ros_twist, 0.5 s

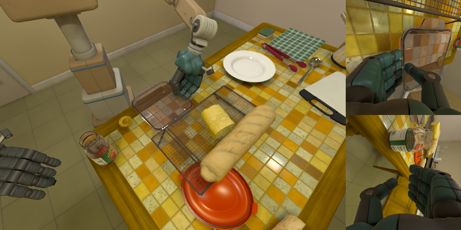R 681 -97 121, 33 80 -50, 19 46 87, 30, tips 0 -30 181, 43 26 183, 14 26 183, -14 26 183, -43 26 183. L 423 404 58, 18 -43 -89, 35 -81 46, 2, tips 0 15 180, 43 -12 184, 14 -12 184, -14 -12 184, -43 -12 184. Camera 911 241 588, -56 14 -81, 30 95 -4

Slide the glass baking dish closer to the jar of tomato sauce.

right_twist: {linear: {x: 0.000, y: -0.001, z: 0.000}, angular: {x: 0.00, y: 0.00, z: 0.00}}
right_gripper: {position: 0.031}
right_thumb: {thumb_x: 0.000, thumb_y: 0.000, thumb_z: 0.000}
right_index: {index_x: 0.000, index_y: 0.000, index_z: 0.000}
right_middle: {middle_x: 0.000, middle_y: 0.000, middle_z: 0.000}
right_ring: {ring_x: 0.000, ring_y: 0.000, ring_z: 0.000}
right_little: {little_x: 0.000, little_y: 0.000, little_z: 0.000}
left_twist: {linear: {x: 0.025, y: -0.052, z: -0.001}, angular: {x: 0.00, y: 0.00, z: 0.00}}
left_gripper: {position: 0.000}
left_thumb: {thumb_x: 0.000, thumb_y: 0.000, thumb_z: 0.000}
left_index: {index_x: 0.000, index_y: 0.000, index_z: 0.000}
left_middle: {middle_x: 0.000, middle_y: 0.000, middle_z: 0.000}
left_ring: {ring_x: 0.000, ring_y: 0.000, ring_z: 0.000}
left_little: {little_x: 0.000, little_y: 0.000, little_z: 0.000}
